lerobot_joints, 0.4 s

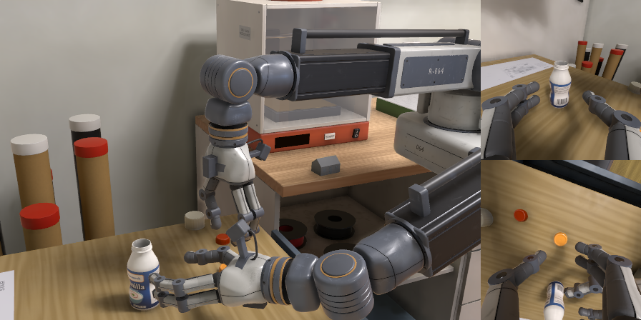R joints -14 93 190 0 -93 -98, 641 -20 85, 0 0 -100, -39 92 0, 44, tips 0 -31 146, 12 30 147, -12 30 147. L joints 7 72 141 88 -52 -13, 745 59 71, 67 -72 -21, -73 -68 0, 66, tips 0 43 146, 12 -40 147, -12 -40 147. Torso joints 665. Camera 879 678 475, -33 -88 -35, -94 35 1
{"right_j1.pos": -14.4, "right_j2.pos": 93.3, "right_j3.pos": 189.5, "right_j4.pos": -0.2, "right_j5.pos": -93.3, "right_j6.pos": -98.3, "right_grip.pos": 35, "right_thumb_x.pos": 0.0, "right_thumb_y.pos": -31.1, "right_thumb_z.pos": 145.6, "right_index_x.pos": 11.5, "right_index_y.pos": 29.8, "right_index_z.pos": 146.8, "right_middle_x.pos": -11.5, "right_middle_y.pos": 29.8, "right_middle_z.pos": 146.8, "left_j1.pos": 6.8, "left_j2.pos": 72.3, "left_j3.pos": 141.4, "left_j4.pos": 88.4, "left_j5.pos": -52.2, "left_j6.pos": -13.3, "left_grip.pos": 52, "left_thumb_x.pos": 0.0, "left_thumb_y.pos": 42.6, "left_thumb_z.pos": 146.0, "left_index_x.pos": 11.5, "left_index_y.pos": -40.4, "left_index_z.pos": 146.9, "left_middle_x.pos": -11.5, "left_middle_y.pos": -40.5, "left_middle_z.pos": 146.9, "t1.pos": 664.9}

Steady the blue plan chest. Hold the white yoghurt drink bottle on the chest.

{"right_j1.pos": -14.2, "right_j2.pos": 89.4, "right_j3.pos": 187.8, "right_j4.pos": -0.2, "right_j5.pos": -89.5, "right_j6.pos": -98.5, "right_grip.pos": 35, "right_thumb_x.pos": 0.0, "right_thumb_y.pos": -30.8, "right_thumb_z.pos": 145.9, "right_index_x.pos": 11.5, "right_index_y.pos": 29.6, "right_index_z.pos": 147.0, "right_middle_x.pos": -11.5, "right_middle_y.pos": 29.6, "right_middle_z.pos": 147.0, "left_j1.pos": 3.7, "left_j2.pos": 72.1, "left_j3.pos": 166.8, "left_j4.pos": 89.4, "left_j5.pos": -49.2, "left_j6.pos": -13.3, "left_grip.pos": 42, "left_thumb_x.pos": 0.0, "left_thumb_y.pos": 36.7, "left_thumb_z.pos": 146.0, "left_index_x.pos": 11.5, "left_index_y.pos": -34.3, "left_index_z.pos": 146.9, "left_middle_x.pos": -11.5, "left_middle_y.pos": -34.3, "left_middle_z.pos": 146.9, "t1.pos": 664.8}
